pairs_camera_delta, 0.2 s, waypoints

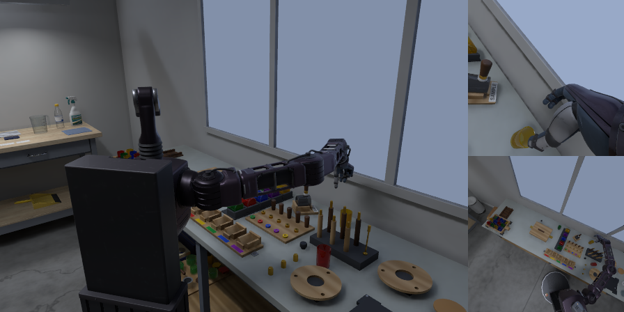R 428 107 1372, 2 95 31, 61 -26 75, 59, tips 13 4 105, 20 75 106, 5 75 105, -8 33 56, -18 32 50. Base. Camera 732, -2 -95 -31

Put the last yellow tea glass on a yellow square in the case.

position x=-1 y=+0 z=+1 grip=+1 thumb thumb_x=+0 thumb_y=-1 thumb_z=+0 middle middle_x=+0 middle_y=+0 middle_z=+1 ring ring_x=+0 ring_y=+0 ring_z=-1 little little_x=+0 little_y=+0 little_z=+0 | base forward=-19 left=-25 turn_left=-0.7
